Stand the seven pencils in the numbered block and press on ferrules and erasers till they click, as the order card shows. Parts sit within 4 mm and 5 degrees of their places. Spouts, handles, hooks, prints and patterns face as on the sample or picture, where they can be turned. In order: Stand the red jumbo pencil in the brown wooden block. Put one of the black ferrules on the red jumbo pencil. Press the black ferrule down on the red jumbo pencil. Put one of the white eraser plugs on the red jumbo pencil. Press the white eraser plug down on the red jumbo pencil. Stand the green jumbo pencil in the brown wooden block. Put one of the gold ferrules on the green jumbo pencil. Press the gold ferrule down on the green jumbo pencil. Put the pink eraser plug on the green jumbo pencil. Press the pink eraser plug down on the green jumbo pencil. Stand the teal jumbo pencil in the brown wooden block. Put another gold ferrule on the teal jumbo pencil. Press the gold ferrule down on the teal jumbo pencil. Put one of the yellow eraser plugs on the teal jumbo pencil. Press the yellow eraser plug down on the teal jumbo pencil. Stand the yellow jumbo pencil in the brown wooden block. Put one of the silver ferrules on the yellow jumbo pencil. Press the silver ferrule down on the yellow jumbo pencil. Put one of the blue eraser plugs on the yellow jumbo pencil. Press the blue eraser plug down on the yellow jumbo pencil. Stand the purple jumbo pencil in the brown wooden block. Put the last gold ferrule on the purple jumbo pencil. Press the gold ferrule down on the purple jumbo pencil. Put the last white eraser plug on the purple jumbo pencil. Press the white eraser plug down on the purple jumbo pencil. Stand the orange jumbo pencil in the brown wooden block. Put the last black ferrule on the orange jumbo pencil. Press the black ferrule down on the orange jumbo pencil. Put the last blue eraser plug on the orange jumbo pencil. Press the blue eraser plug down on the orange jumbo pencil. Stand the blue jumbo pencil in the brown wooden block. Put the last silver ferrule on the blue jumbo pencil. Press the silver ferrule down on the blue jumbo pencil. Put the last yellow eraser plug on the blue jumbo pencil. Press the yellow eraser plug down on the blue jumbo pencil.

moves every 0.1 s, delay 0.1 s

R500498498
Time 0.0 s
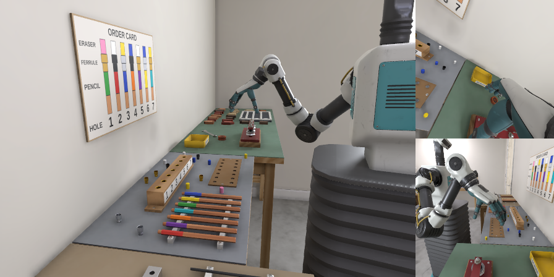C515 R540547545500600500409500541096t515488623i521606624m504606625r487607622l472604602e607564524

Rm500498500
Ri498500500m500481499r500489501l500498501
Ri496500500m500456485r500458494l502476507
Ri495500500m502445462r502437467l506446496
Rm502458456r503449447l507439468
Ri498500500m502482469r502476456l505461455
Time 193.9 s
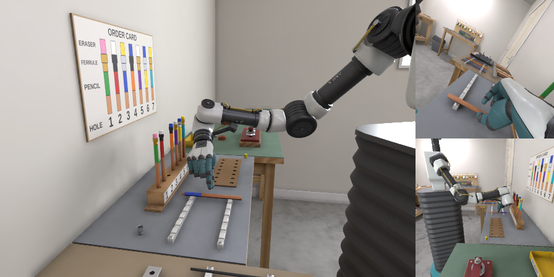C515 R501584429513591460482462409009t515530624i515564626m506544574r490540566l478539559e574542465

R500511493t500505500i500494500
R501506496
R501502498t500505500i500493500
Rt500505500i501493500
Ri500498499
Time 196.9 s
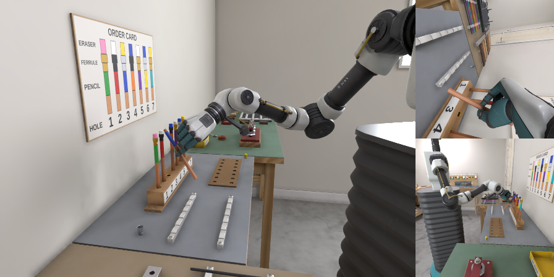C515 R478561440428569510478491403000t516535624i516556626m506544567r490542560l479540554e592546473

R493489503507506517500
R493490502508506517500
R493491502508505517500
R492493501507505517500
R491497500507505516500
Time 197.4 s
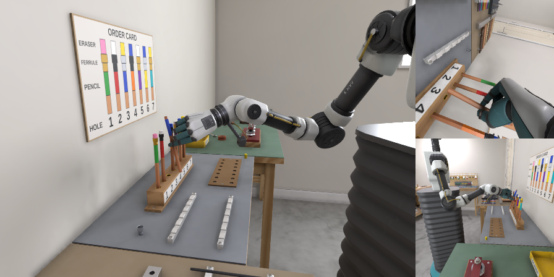C515 R473555443412541526470497405000t516535624i516556626m506544567r490542560l479540554e597553466

R493503499506505512500
R496507499504503507500
R499507499502501504500
hold
hold
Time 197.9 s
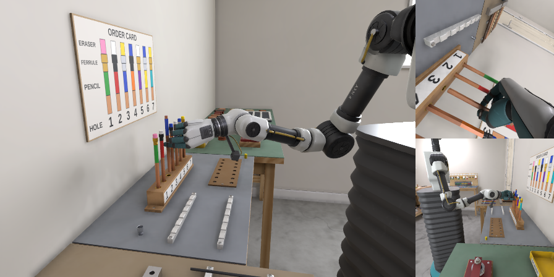C515 R470556443408521534465499406000t516535624i516556626m506544567r490542560l479540554e600557456

hold
hold
hold
R499499499
hold
hold
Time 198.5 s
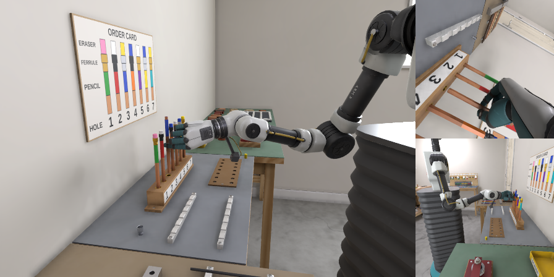C515 R470556443408521534465499406000t516535624i516556626m506544567r490542560l479540554e600557456

hold
R499500499
R498502498501500500500
R499503498
R500503499t500506498
R501504499
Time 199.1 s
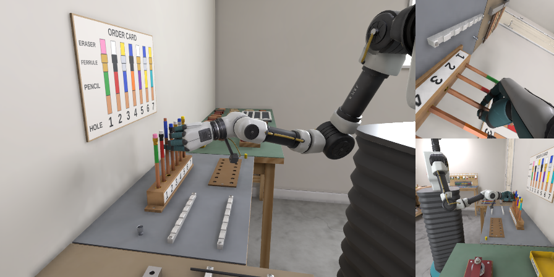C515 R469558443408521534465499406000t516535624i516556626m506544567r490542560l479540554e599558455

R501505499
hold
hold
hold
R500505499
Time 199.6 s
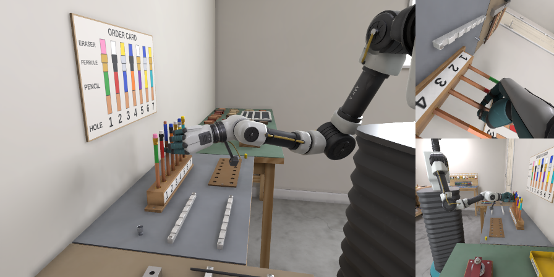C515 R469560443408521534465499406000t515535624i516556626m506544567r490542560l479540554e600558455

R500511499
R501514499
R501514499
R501513499
R501511499t500505499i500495499
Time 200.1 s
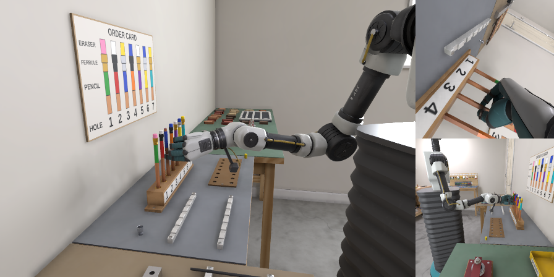C515 R469566443408521534465499406000t515535624i516556626m506544567r490542560l479540554e600559453

R501506499t500502500i500498500
R500502499t500499500i500501500
Rt500497500i500503500
Rt500495499i499505499
Rt500492500i499510499m500500502r500500502l500500502
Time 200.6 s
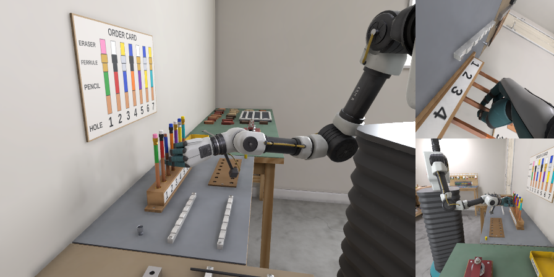C515 R469569443408521534465499406003t515533624i516558626m506544567r490542560l479540554e601559452

Rt500496500i499507499m500501503
R501498499m500501504
R508498497m500500502r500500502l500500502
R516498493m500500502
R518499487499500498500m500500502r499500502l500500502
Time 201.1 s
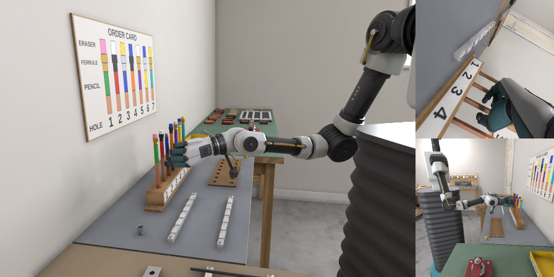C515 R470569443408521534465499406012t515528624i515566625m506545571r490542562l478540556e602559452

R515500481498500495500i500499500r499500502
R508502472496500491500m500500502l500500501
R501503465495500487500r500499501
R496502462494500484500m500499501
R493502462493501483500m500499501r500499501l501499501
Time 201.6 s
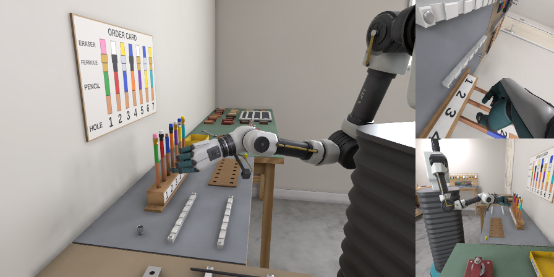C515 R476571431412534533465499406012t515528624i515565625m506544573r490542565l478540558e604562442

R489502465492501483500
R486501468492501483500
R485500470493501483500
R485501471493501483500
R485500472493501482500
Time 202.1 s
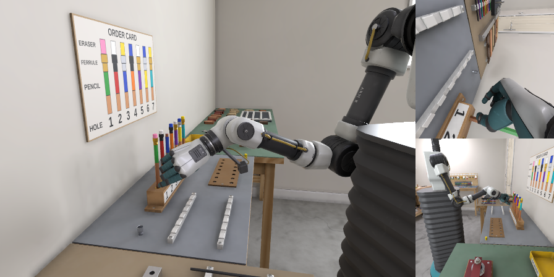C515 R470574413428564528462498407011t515528624i515565625m506543574r490541566l479539559e589560424

R486500474493501483500
R487501475493501483500
R488501474493502483500
R489500475493502483500
R490500475493501483500
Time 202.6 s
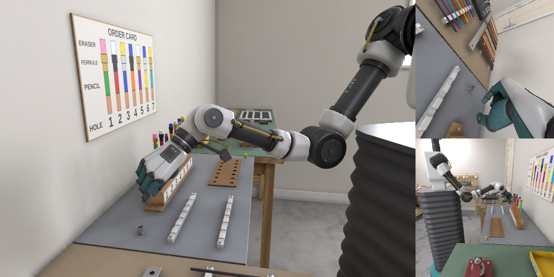C515 R463576399453586519459498409011t515528624i515565625m506543574r490541566l479539559e570550415

R492501477494501484500
R494503478494502486500
R497507484496502490500
R500510492498501495500
R501508497499500498500
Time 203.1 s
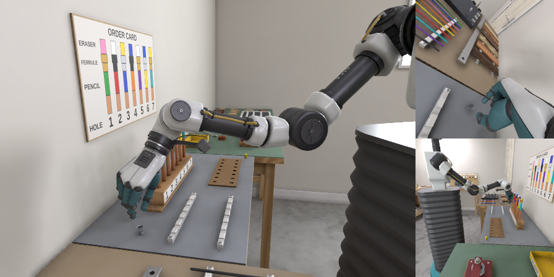C515 R459580387479597510456500410011t515528624i515565625m506543574r490541566l479539559e556537410

hold
hold
hold
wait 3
R502498500
hold
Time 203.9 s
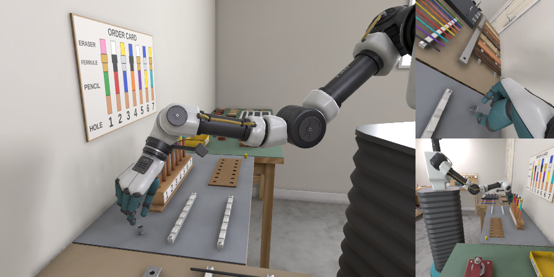C515 R459582386481598509456500410011t515528624i515565625m506543574r490541566l479539559e555536410

hold
hold
R501506499
R501513499
R502514499
R502511499t500505500i500496500
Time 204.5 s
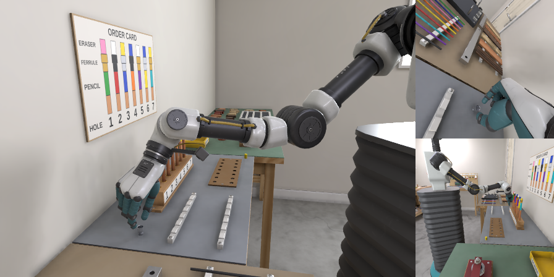C515 R460585386481598509456500410011t515528624i515565625m506543574r490541566l479539559e555536410

R502507499
R501502499i500495500
Rt500504500i501495500
Rt500504500i501495500
Rt500501500i500499500
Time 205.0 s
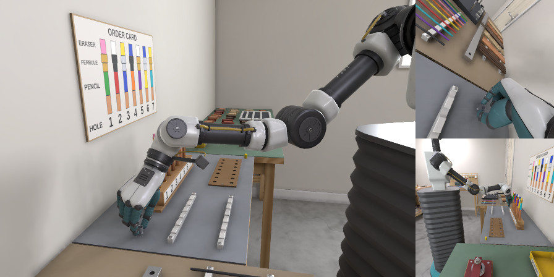C515 R460589386481598509456500410004t515533624i515561626m506543574r490541566l479539559e556536410

Rt500502499i500497499m500500499r500500499l500500499
R501497500m500500498r500500498l500500498
R501489500t501505499i501495499m500500497
R501478500500501500500r500500498
R501469504500505501500
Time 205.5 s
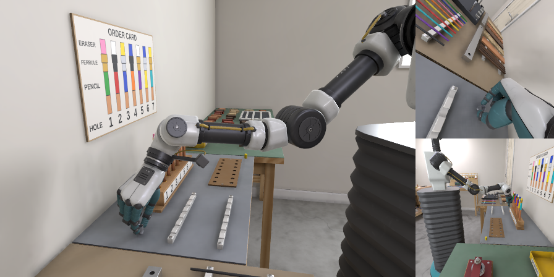C515 R460588386481598509456500410004t515533624i516559626m506544572r490540564l478539558e555536411

R502463510500509502500
R504460516500514503500
R505457521500518504500
R506458523500519503500
R507457524501519503500
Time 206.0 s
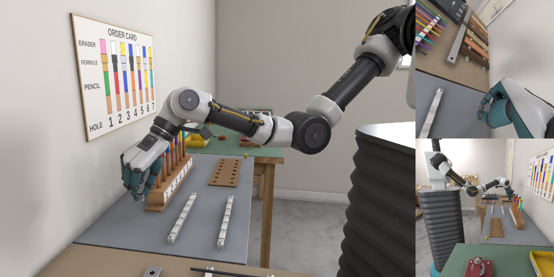C515 R461569393479597513439498421003t515534625i516559626m506544571r490540563l478539557e560540411

R507457524501519502500
R508456525500520502500
R508454528500520501500
R508455530499519500500
R507461534499519499500
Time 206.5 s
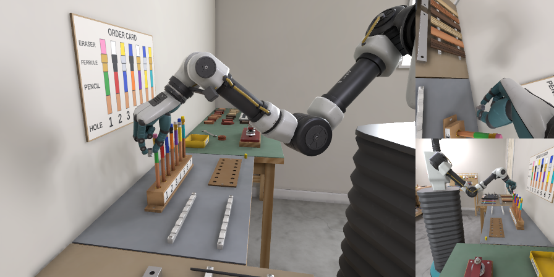C515 R464546408481596520415494448003t515534625i516559626m506544571r490540563l478539557e560541412

R506469540499519498500
R505480547499519497500
R505492552498517497500
R504501548498515497500
R504506540499512497500
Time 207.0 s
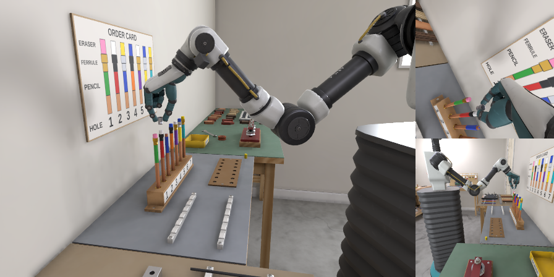C515 R467533431492597521402497480003t515534625i516559626m506544571r490540563l478539557e554537425

R503510524500507498500
R503512511500504499500
R502508502
hold
R501499499
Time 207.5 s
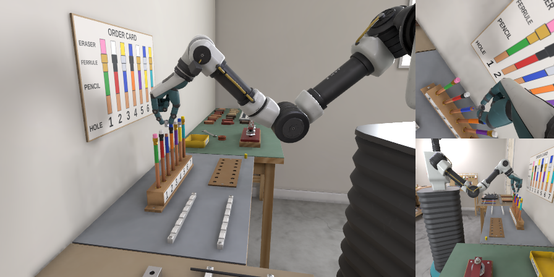C515 R469538444498598520400500493003t515534625i516559626m506544571r490540563l478539557e556538435

hold
hold
hold
R501504500
R501509500
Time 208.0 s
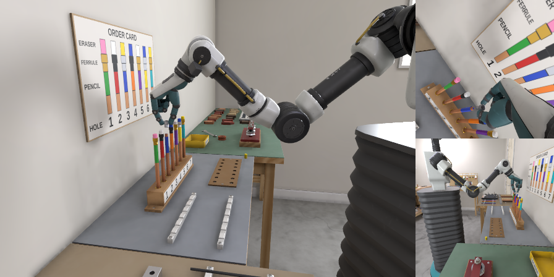C515 R468539444498598521400500493003t515534625i516559626m506544571r490540563l478539557e556538435

R501510500
R501508499
R501507499
R501505499
R501502499
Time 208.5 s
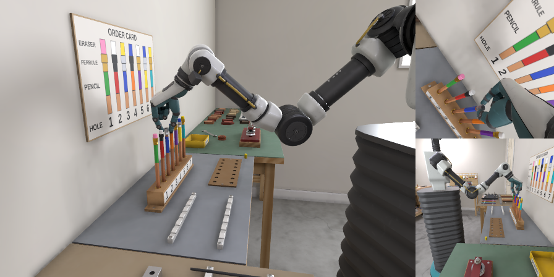C515 R468544444498598521400500493003t515534625i516559626m506544571r490540563l478539557e558541435

hold
hold
Rt500503499i500497499m500500499l500500499
R501499499t500501500i500499500
Rt500499500i500501500m500500501l500500501
R502498499t500497500i500503500m500500501l500500501
